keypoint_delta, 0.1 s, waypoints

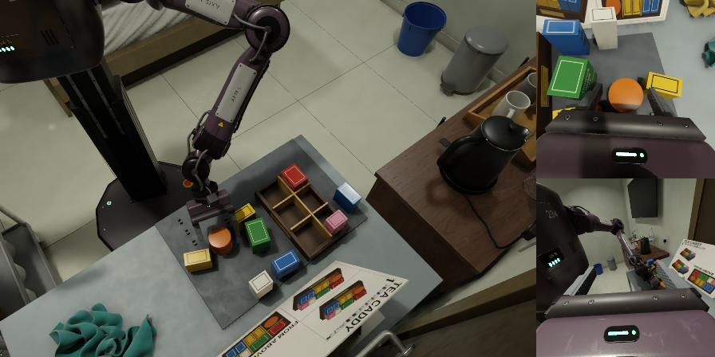R -508 538 394, 93 7 37, 36 11 -92, 110. L -107 938 346, 25 75 -61, -92 -1 -38, 82. Base. Camera 1015, 2 87 49, 100 -2 0

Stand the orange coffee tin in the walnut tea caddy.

R501500500499500499499500499 L498499500527501511477499490 B500500500
